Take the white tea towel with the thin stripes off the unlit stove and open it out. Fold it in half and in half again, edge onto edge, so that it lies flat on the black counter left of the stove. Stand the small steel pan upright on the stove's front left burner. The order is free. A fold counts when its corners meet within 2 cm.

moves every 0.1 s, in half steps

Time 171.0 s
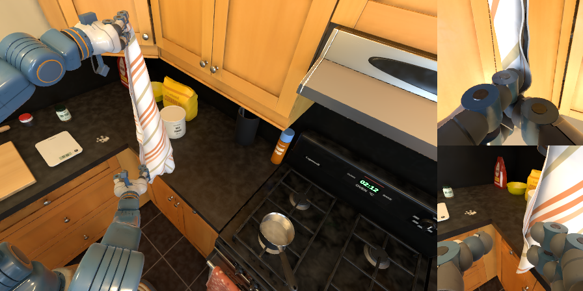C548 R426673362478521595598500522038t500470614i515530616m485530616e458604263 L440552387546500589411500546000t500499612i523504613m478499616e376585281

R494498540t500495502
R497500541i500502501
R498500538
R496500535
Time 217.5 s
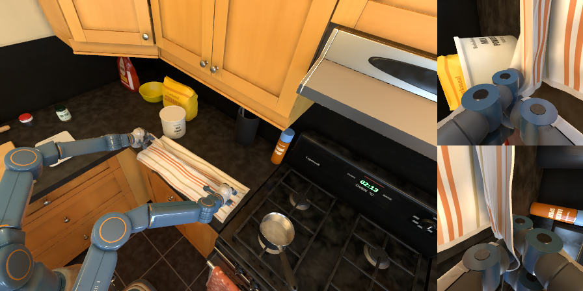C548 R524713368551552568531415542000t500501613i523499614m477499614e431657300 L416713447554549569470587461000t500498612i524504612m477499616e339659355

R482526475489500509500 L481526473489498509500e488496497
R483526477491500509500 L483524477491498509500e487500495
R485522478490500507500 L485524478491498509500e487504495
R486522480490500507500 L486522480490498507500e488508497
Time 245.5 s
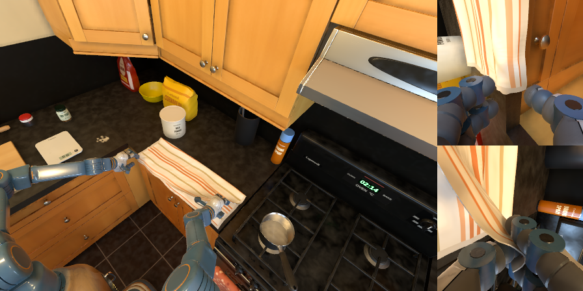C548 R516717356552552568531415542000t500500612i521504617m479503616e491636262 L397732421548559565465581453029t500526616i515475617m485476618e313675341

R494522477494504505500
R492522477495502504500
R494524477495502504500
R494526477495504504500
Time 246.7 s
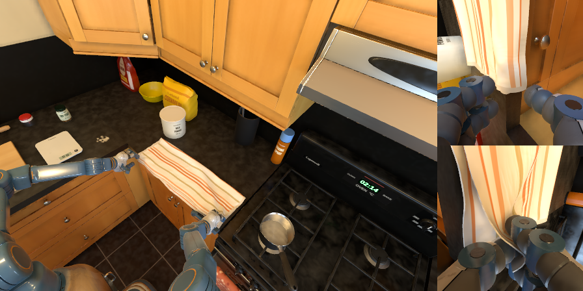C548 R512730344551562560540421547000t500500612i521504617m479503616e494639261 L397732421548559565465581453029t500526616i515475617m485476618e313675341

hold
hold
Ri497488493m503491494
R500498500t500506494i497492495m502495496
Rt500492501i497504499m503506500
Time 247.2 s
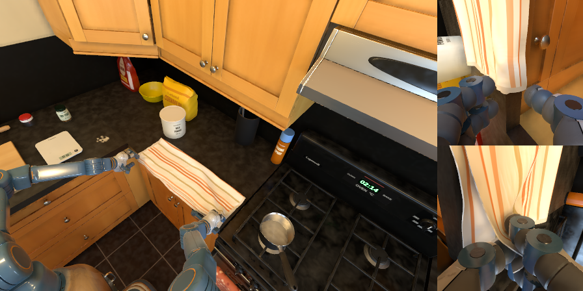C548 R512730344551562560540421547000t500501611i522503617m478501615e493639261 L397732421548559565465581453029t500526616i515475617m485476618e313675341

R500498500t500480504i496516500m506518502
Rt500477505i493520501m506521503
Rt500476504i493520501m507521502
Rt500488502i496512501m503512501
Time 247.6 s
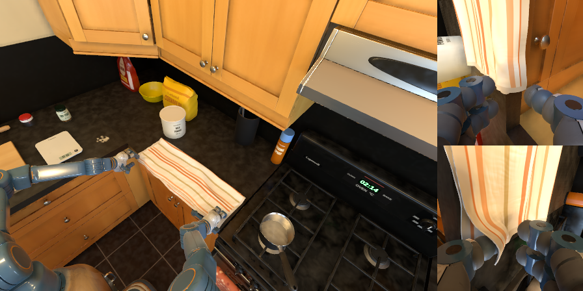C548 R513730344551562560540421547019t500478616i515519617m485520617e493639261 L397732421548559565465581453029t500526616i515475617m485476618e313675341

Ri499506501m501505501
Rt500499500
Rt500501500
hold
R502498499
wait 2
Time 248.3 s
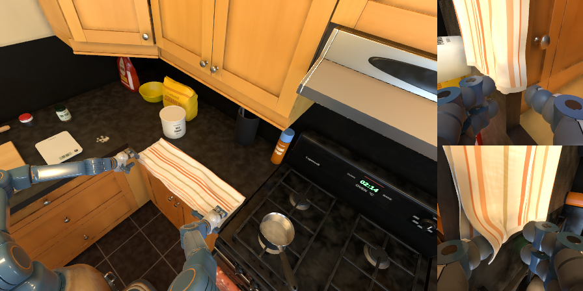C548 R513730344551562560540421547024t500476616i515522618m485523618e493639261 L397732421548559565465581453029t500526616i515475617m485476618e313675341

R500496500
hold
hold
R501498497
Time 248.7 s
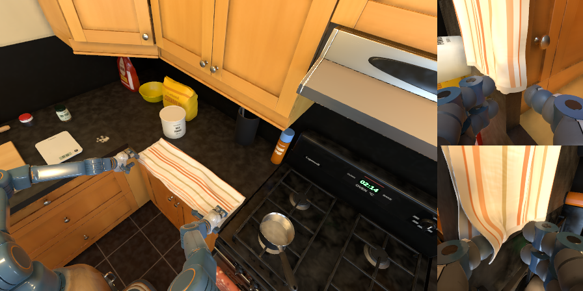C548 R513729344551562560540421547024t500476616i515522618m485523618e493638261 L397732421548559565465581453029t500526616i515475617m485476618e313675341

hold
R500498500
R500498500
R498498496
R494498492
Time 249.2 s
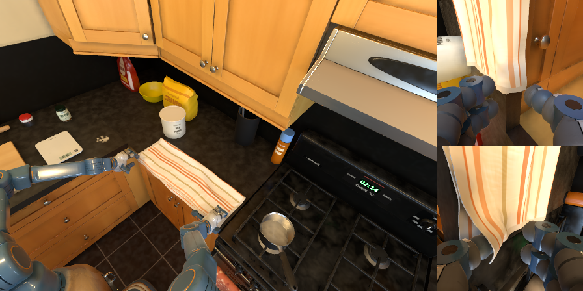C548 R513729344551562560540421547024t500476616i515522618m485523618e493638260 L397732421548559565465581453029t500526616i515475617m485476618e313675341

R491498491
R491500489
R491500489
R491498491
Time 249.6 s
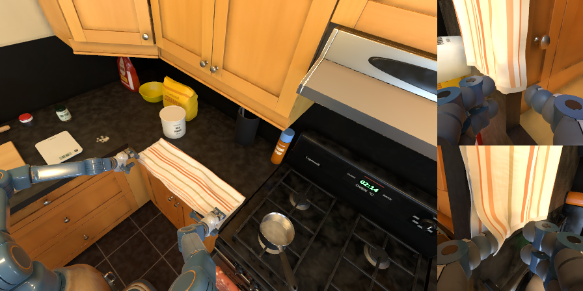C548 R511729342551562560540421547024t500476616i515522618m485523618e494637259 L397732421548559565465581453029t500526616i515475617m485476618e313675341

R495498494
hold
hold
R491500491 L496498495
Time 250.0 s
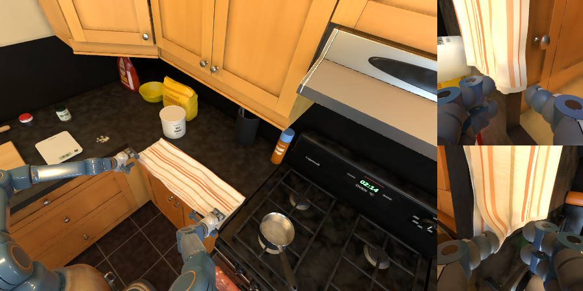C548 R510729341551562560540421547024t500476616i515522618m485523618e494637259 L397732421548559565465581453029t500526616i515475617m485476618e313675341

R483500482 L492496493e494492496
R481500478 L491494491e490490493
R483498477 L493492490e490496492
R486492475 L493486490e490484493
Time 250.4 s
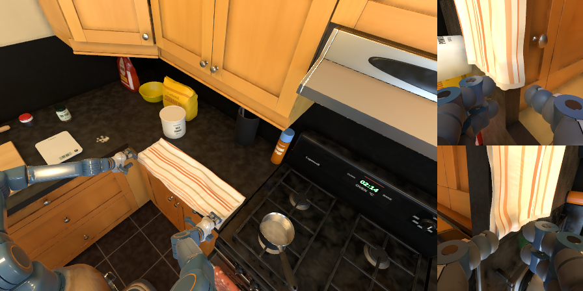C548 R506729336551562560540421547024t500476616i515522618m485523618e494635258 L396731419548559565465581453029t500526616i515475617m485476618e311674340

R489484472 L490478487498498501500e491468495
R491470462e498488486 L487464482495498503500e490452493
R494458454503500501500e502458457 L485450478494498505500e492438493
R498456448508504512500e505458440 L486446475492496506500e495428489
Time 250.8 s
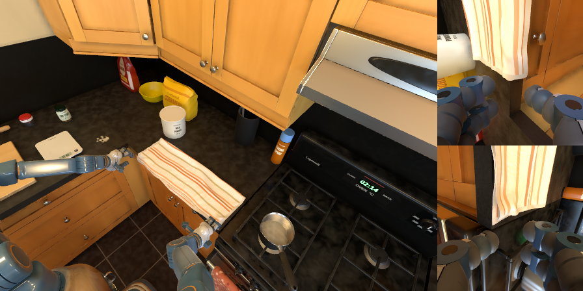C548 R505723329551561560540421546024t500476616i515522618m485523618e494629251 L393723416546562564464579450029t500526616i515475617m485476618e309664339

R501462445514508520500e509464428 L486448474492496506500e496424486
R504460443518510525500 L485444472494498505500e498418481
R504462441520510528500 L484442470491498504500
R503460439520510528500 L482440471491498504500
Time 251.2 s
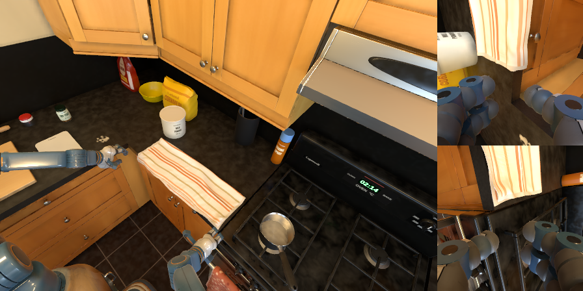C548 R505713314543562565560426531024t500476616i515522618m485523618e496621233 L389710409541568561462573443028t500526616i515475617m485476618e309646335

R505460438520510528500 L483440473492498506500
R505460438522510529500 L485440472492498506500
R503460439522512529500 L485440472492498506500
R504462441520510528500 L483444473492498506500
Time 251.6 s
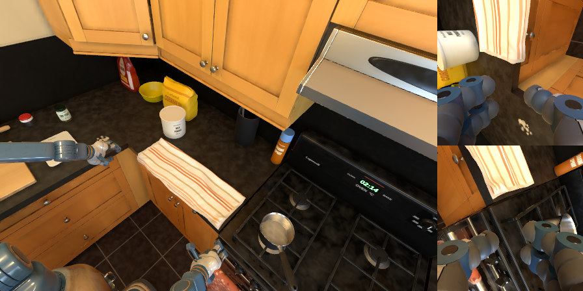C548 R506704301535560572577438514024t500476616i515523618m485523618e493615213 L386696402537573557460568439028t500526616i515475617m485476618e311627327

R502466446518508525500 L484448474493498503500
R503474459513508518500 L489460481495498503500
R503482472510506513500 L492474488497498503500
R501492488 L496488495
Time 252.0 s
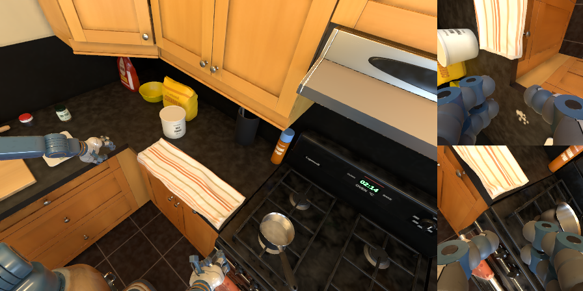C548 R507699292531557576585447505024t500476616i515523618m485523618e488612198 L383689399534576555459565436028t500526616i515475617m485476618e314617320

L500496500498500501500
R501500502500500500500 L500500500
R500500500
hold
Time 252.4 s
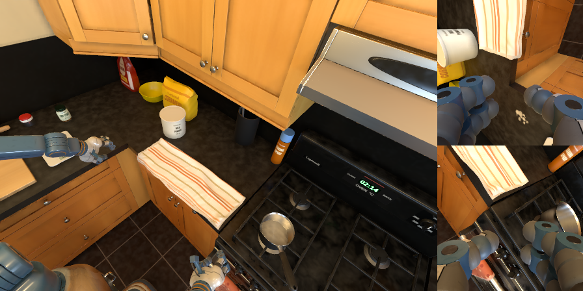C548 R507699293531557576585447505024t500476616i515523618m485523618e488612198 L383689399534577555459564435028t500526616i515475617m485476618e314617319

L498496501502500499500e505492497
L494488507504498498500e507484492
L486474513506494499500e510478484
L482460517510492498500e515470475
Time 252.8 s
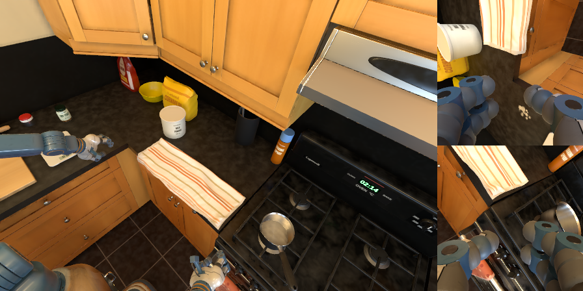C548 R507699293531557576585447505024t500476616i515523618m485523618e489612198 L381685401533574558461567437028t500526616i515475617m485476618e315614317

L479450521514492498500e523460469
L478440523517490499500e532452465
L480434524517490499500e545446464
L485432525517492499500e558444462
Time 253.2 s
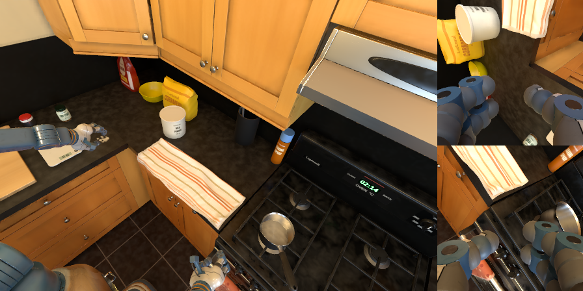C548 R507699293531557576585447505024t500476616i515523618m485523618e488612198 L377671406529566569467575443028t500526616i515475617m485476618e322604310

L493432523518494501500e570446466
L503440521518496501500e583448470
L514452520514498502500e596454480
L524470518511502504500e606464491
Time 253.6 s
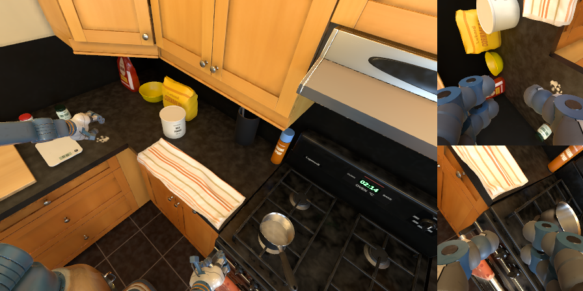C548 R507699292531557576585447505024t500476616i515523618m485523618e488612198 L378660410527558577467580450028t500526616i515475617m485476618e340592304

L534488517506504504500e611476502
L538512516500506504500e610490515
L540534515495508504500e609502527
L541554512490508502500e602516535
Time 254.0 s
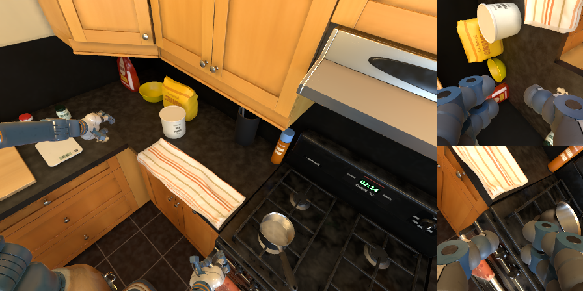C548 R507699293531557576585447505024t500476616i515523618m485523618e488612198 L387664414529559575462579452028t500526616i515475617m485476618e364590307

L536570507486508502500e592526541
L529582502483508501500e580534545
L523586498482506499500e569538545
L517586494479504498500e558542544
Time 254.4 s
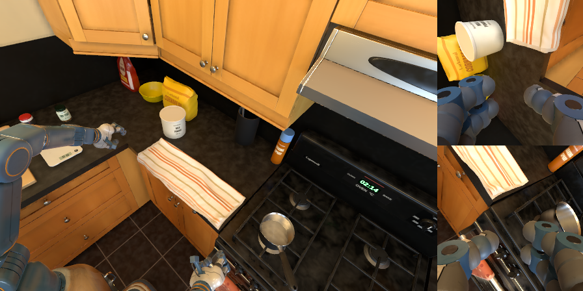C548 R507699293531557576585447505024t500476616i515523618m485523618e488612198 L394683414533569565459572444028t500526616i515475617m485476618e383597317

L511582491479504498500e545540541
L506572489484502499500e536536534
L502556490488500499500e525530526
L503538492490500498500e515522519
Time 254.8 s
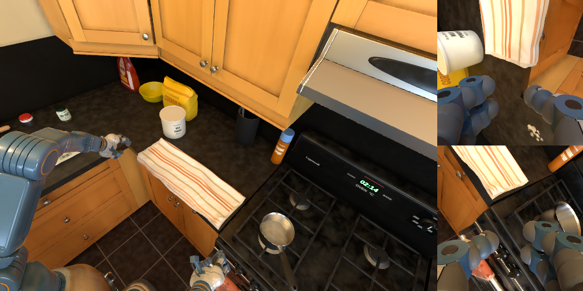C548 R507699293531557576585447505024t500476616i515523618m485523618e488612198 L395697412534576556459565436028t500526616i515475617m485476618e391605324

L500520496
L499506498498502501500
L499500498
L499498498500500500500
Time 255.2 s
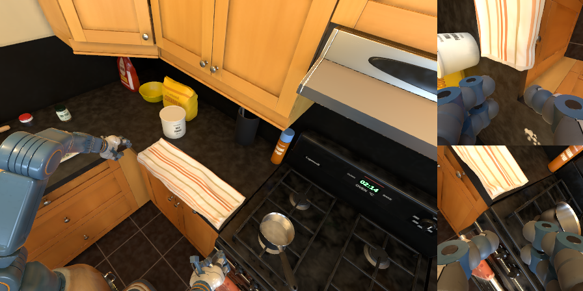C548 R507699293531557576585447505024t500476616i515523618m485523618e488612198 L395699412535577554459564435028t500526616i515475617m485476618e392607326

hold
L503502503
L518512516498498501500
L536526530496496502500
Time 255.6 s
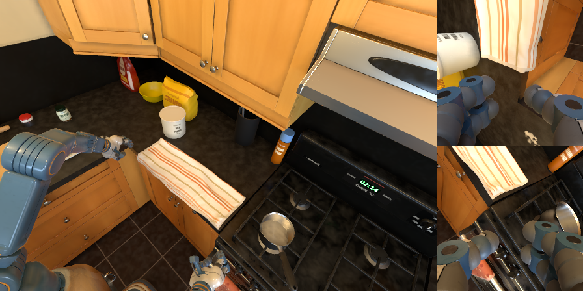C548 R507699292531557576585447505024t500476616i515523618m485523618e488612198 L398701414534577554459564434028t500526616i515475617m485476618e393608327

L553538544496496502500
L563542550495496503500
L565544551495496504500e553572529
L566546553497496503500e552578527
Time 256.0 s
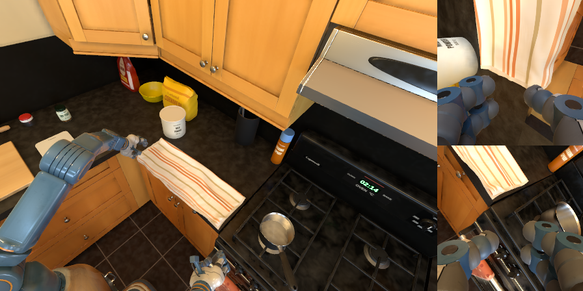C548 R507699293531557576585447505024t500476616i515523618m485523618e488612198 L412711425530580552460560431028t500526616i515475617m485476618e403621333

L566546553496496502500
L564544552495496503500
L556542545495496503500
L543538535496496502500
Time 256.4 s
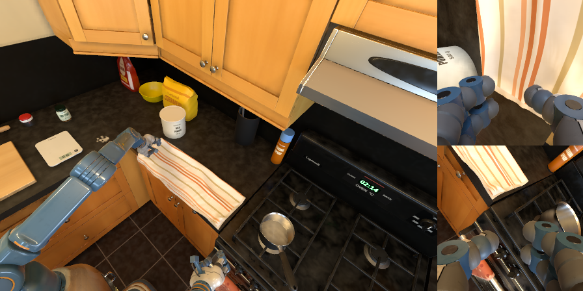C548 R507699293531557576585447505024t500476616i515523618m485523618e488612198 L425721436527583549461556427028t500526616i515475617m485476618e411640339

L528532522
L517528512
L506526508
L504526505
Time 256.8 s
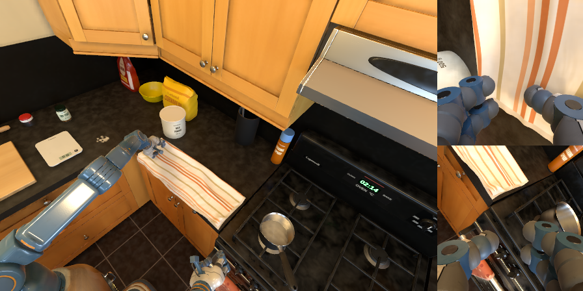C548 R507699293531557576585447505024t500476616i515523618m485523618e488612198 L428727439526583549461556427028t500526616i515475617m485476618e412649342

L503530501
L503526501
L500514500
hold
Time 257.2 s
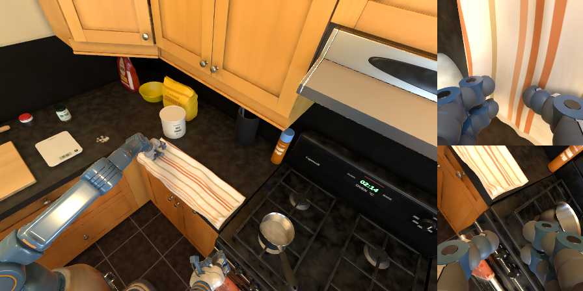C548 R507699292531557576585447505024t500476616i515523618m485523618e488612198 L429731439527583549461556427027t500524615i515475617m485476618e412653343

hold
hold
L503502507t500503501
L508502512
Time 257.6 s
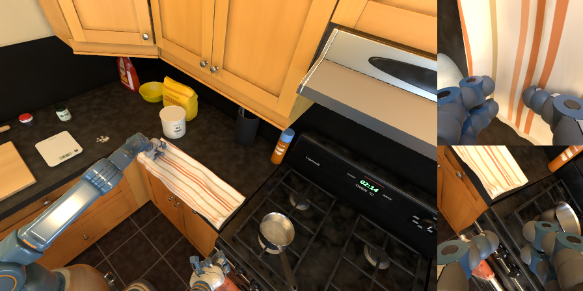C548 R507699292531557576585447505024t500476616i515523618m485523618e488612198 L429731440527583549461556427027t500524615i515475617m485476618e411654343

L510502513
L512502512t500503501
L511496510t500503501
L506488508t500504501
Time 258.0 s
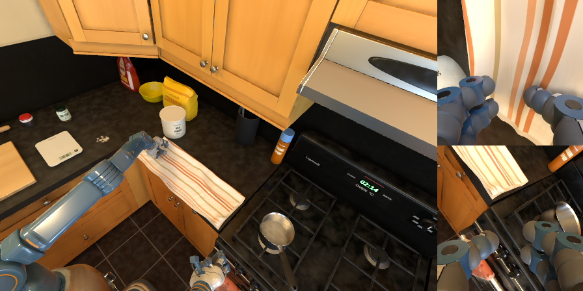C548 R507699293531557576585447505024t500476616i515523618m485523618e488612198 L432731442527583549461556427028t500526616i515475617m485476618e411657344

L502476504
L497466499t500499500
L485470491505502497500
L470482483509506496500
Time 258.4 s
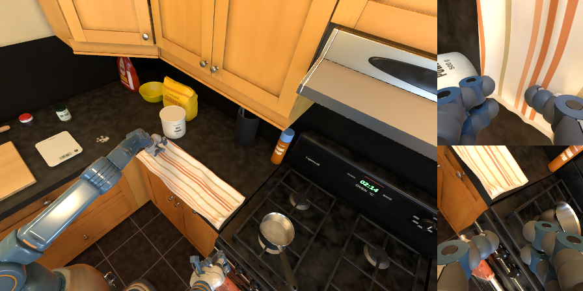C548 R507699293531557576585447505024t500476616i515523618m485523618e488612198 L430725441528581551461558429029t500527616i515475617m485476618e411652343

L452492472514508491500
L437500463516510488500e464430499
L429504456518512487500e463446502
L427504457520514486500e469466503
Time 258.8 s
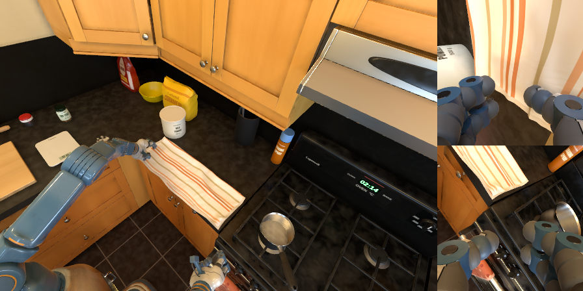C548 R507699293531557576585447505024t500476616i515523618m485523618e488612198 L416725433540571558462570440028t500526616i515475617m485476618e404638343

L423502458522514485500e473484508
L422502461523514487500e473496513
L434508467519510489500e475510518
L451520474512508492500
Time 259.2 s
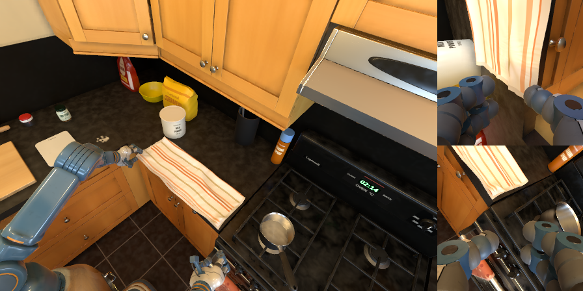C548 R507699293531557576585447505024t500476616i515523618m485523618e488612198 L400727425551558564465582454028t500526616i515475617m485476618e398637345

L472534487506504495500
L486546498
L491548500
L494542501
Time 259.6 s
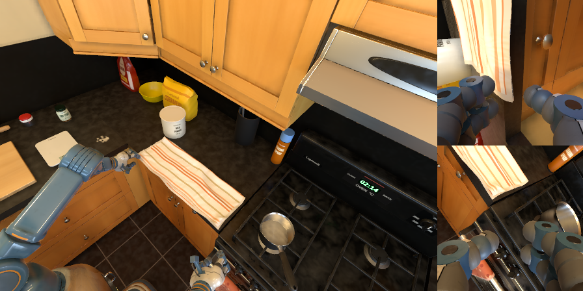C548 R507699293531557576585447505024t500476616i515523618m485523618e488612198 L397735424552556565465583456028t500526616i515475617m485476618e396644349

L496528500
hold
hold
hold
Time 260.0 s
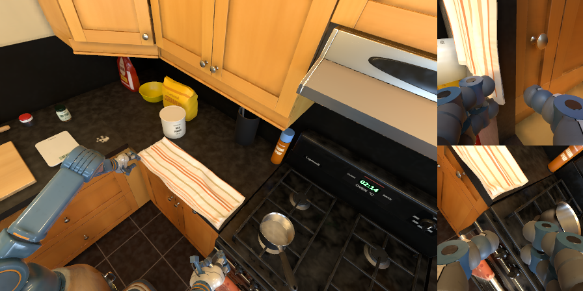C548 R507699293531557576585447505024t500476616i515523618m485523618e488612198 L397739424552556564465583456028t500526616i515475617m485476618e395647350

L502498504506504495500
L505498506515506489500
L507500510517506485500
L509500511518506483500e488538512
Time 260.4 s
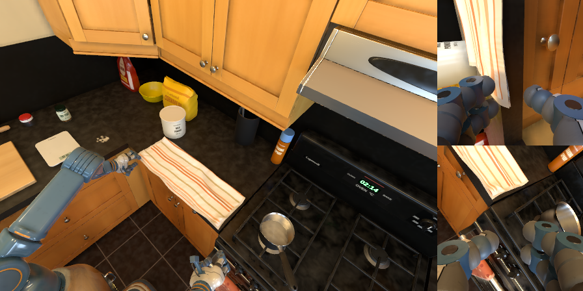C548 R507699293531557576585447505024t500476616i515523618m485523618e488612198 L398739425558546567470589465028t500526616i515475617m485476618e393651352

L510500513514504487500
L514500516508502494500
L517498518
L517496518
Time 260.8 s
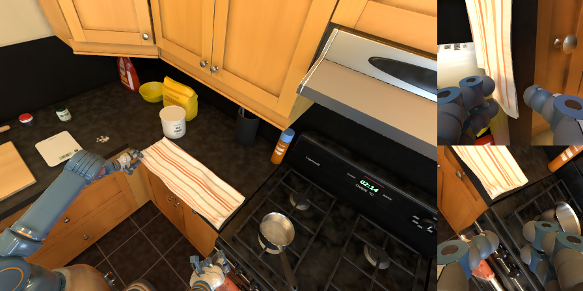C548 R507699293531557576585447505024t500476616i515523618m485523618e488612198 L401739430562538569475593472028t500526616i515475617m485476618e392656353

L511490510
L503486503
L500482500
L500480500
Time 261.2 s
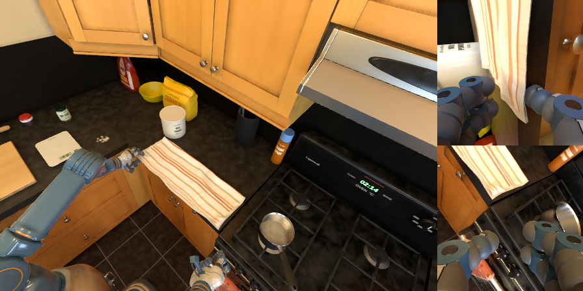C548 R507699293531557576585447505024t500476616i515523618m485523618e488612198 L402736431562538569475593472028t500526616i515475617m485476618e393654353

L500482500498500501500
L500482500495500504500
L501480502491500509500
L502478504487500510500
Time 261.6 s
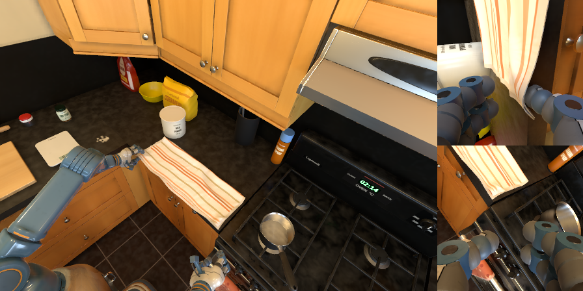C548 R507699293531557576585447505024t500476616i515523618m485523618e488612198 L403732431560544567471590467028t500526616i515475617m485476618e393649352

L504480505489500509500
L504486505493500508500
L506492508495500504500
L509496509
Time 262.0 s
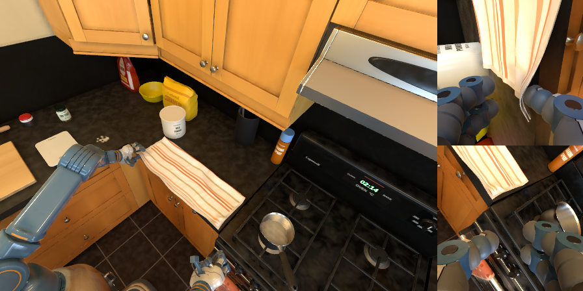C548 R507699293531557576585447505024t500476616i515523618m485523618e488612198 L404729433558550564467587463028t500526616i515475617m485476618e394645350

L511498510e509510500
L509500511
L509500511
L509502509
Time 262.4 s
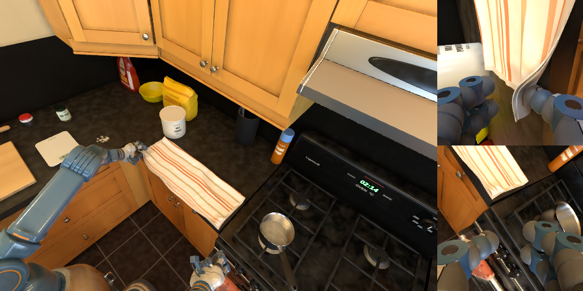C548 R507699293531557576585447505024t500476616i515523618m485523618e488612198 L406729435558550564467587463028t500526616i515475617m485476618e396646350

L505500506
hold
hold
hold
L500498500494500505500
